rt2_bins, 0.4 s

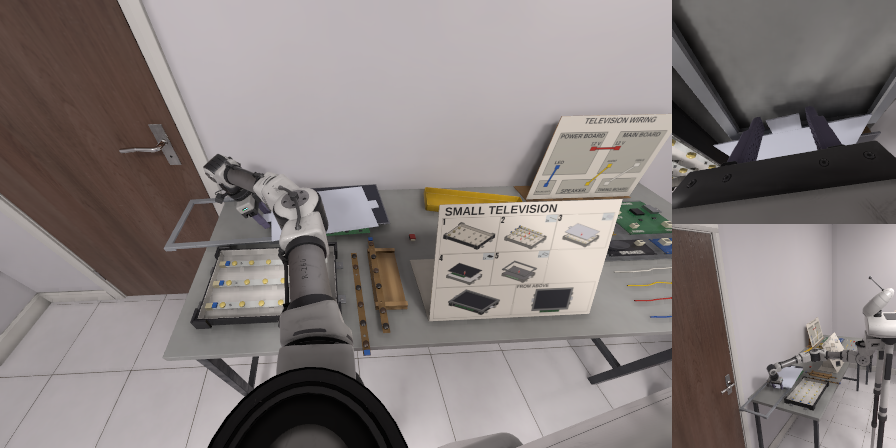R 898 59 33, -2 -38 -92, 100 -7 0, 58. Base. Camera 248 -20 627, 68 -18 -72, -25 -97 0

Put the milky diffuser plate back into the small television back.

0 128 128 128 128 128 128 214 128 128 128
